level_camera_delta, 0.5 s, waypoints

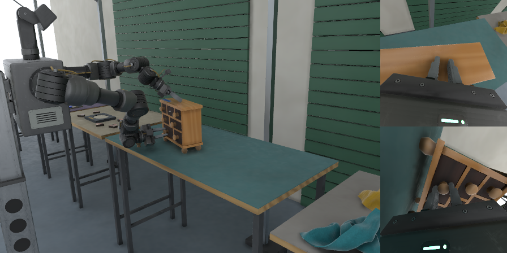R -159 498 1647, 88 -1 48, -28 -81 51, 25. L -67 316 1637, 77 63 11, 14 0 -99, 20. Base. Camera 574, -1 27 96, 100 3 0

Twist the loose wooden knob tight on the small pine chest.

R501502501510500506475 L501508501500500502500 B500500500
